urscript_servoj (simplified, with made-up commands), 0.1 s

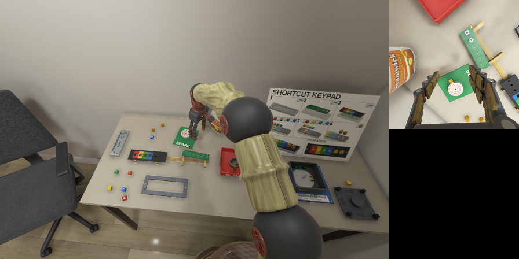R joints -27 34 24 67 0 55 -33, 659 326 112, 0 0 -100, -87 49 0, 74. Torso joints 249. Base. Camera 54 212 877, 62 14 -77, 22 -98 0
servoj([-0.4788, 0.5918, 0.4150, 1.1613, -0.0024, 0.9675, -0.5792])
rq_move(112)
set_torso([0.249])
set_base([0.000, 0.000, 0.0000])

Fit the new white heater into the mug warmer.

servoj([-0.5300, 0.7347, 0.3442, 1.0029, 0.0052, 1.0437, -0.7588])
set_base([0.000, 0.000, 0.0002])
